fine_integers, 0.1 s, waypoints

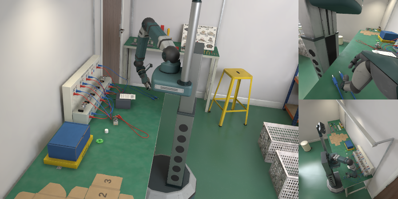R 205 -218 877, -59 -3 -81, -6 100 0, 14, tips 17 26 106, 17 68 108, 6 43 74. Base. Camera -120 1718 1824, 15 -87 -47, -97 -21 8
20457,-21789,87706,758,-25119,231,1429,1718,2630,10649,1730,6786,10759,608,4334,7411,0,0,0

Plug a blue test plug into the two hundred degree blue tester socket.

20478,-21851,85934,825,-25133,264,1589,1720,2497,10652,1729,6905,10755,607,4340,7429,-17,0,-2
